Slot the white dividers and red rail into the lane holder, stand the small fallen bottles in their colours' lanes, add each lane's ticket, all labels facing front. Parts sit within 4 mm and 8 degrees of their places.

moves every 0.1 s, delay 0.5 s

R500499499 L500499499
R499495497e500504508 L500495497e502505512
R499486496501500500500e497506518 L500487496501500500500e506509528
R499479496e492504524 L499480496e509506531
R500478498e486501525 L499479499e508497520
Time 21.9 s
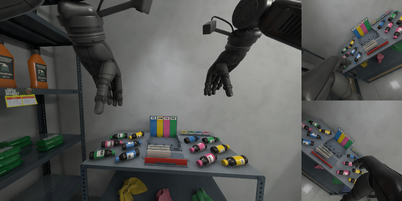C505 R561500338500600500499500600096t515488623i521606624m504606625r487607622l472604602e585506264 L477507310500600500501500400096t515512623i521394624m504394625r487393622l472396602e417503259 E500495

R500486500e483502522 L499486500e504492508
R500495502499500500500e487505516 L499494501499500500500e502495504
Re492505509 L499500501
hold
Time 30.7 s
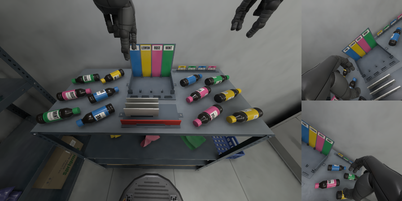C548 R568520334492600501502500600047t515516624i524576626m506579625r490540567l479539560e618522271 L486530324495600502498502400046t515484624i524424626m506421625r490460566l479461559e412501284 E502540

R502538486500500502500t500503500 L506541502501500501500t501490497i499508498m500507498r500500498l500500499
R500518492t500503499i499497499m500496499r500500499l500500499 L502521501t500498500i500501500m501501500r500500499l500500501
R499505496t500502500i500499500m500499500l501500500 Lt500493499i499503499m500503499l500500499
Rl501500500 Lt499505502i500496501m500498501r500500501l500500501
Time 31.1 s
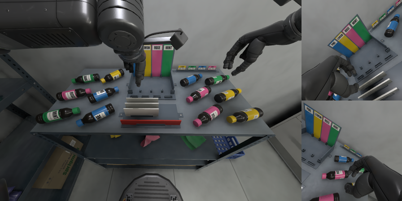C548 R570549325485599501501499600020t515528624i524563626m506563626r490540567l479539560e633540254 L492561327491600503498503400020t515472624i524437626m506437626r490460566l479461559e417512294 E502540

Rl500500501 Lt499502501
Lm500498501
hold
hold
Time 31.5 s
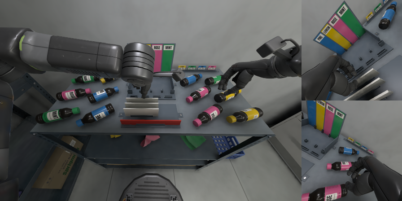C548 R571562320483599501501500600013t515533624i523560625m506560625r490540566l479539559e635544248 L494575328490599504499504400008t516465623i523442625m506441625r490460565l479461559e419518298 E502540

R499498499 L498498499
hold
hold
R498498499 L499498499
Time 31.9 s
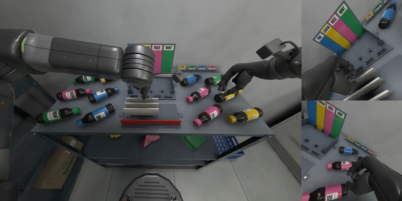C548 R571562320483599500501500600013t515533624i524560626m506561625r490540566l479539560e635544248 L494575328490599504499504400013t515467624i523439625m506439625r490460566l479461560e419518298 E502540

hold
L499499499
L499503499
L499508498
L499512498
L499513498
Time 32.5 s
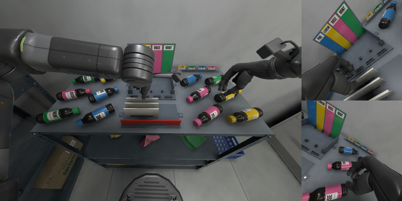C548 R571562320483599500501500600013t515533624i524560626m506561625r490540566l479539560e635544248 L494574328490599504499504400013t515467624i523439626m506439625r490460566l479461560e419518298 E502540

L499511499
L499509499
L499505499
L499502499
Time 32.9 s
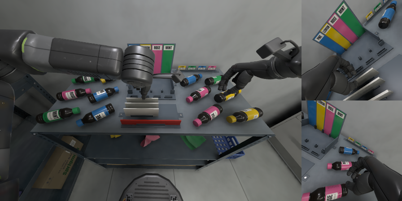C548 R571562320483599500501500600013t515533624i524560626m506561625r490540566l479539560e635544248 L494576328490599504499504400013t515467624i523439626m506439625r490460566l479461560e419520298 E502540

hold
hold
hold
L499500500500500501500t500495500i500505500m500504500
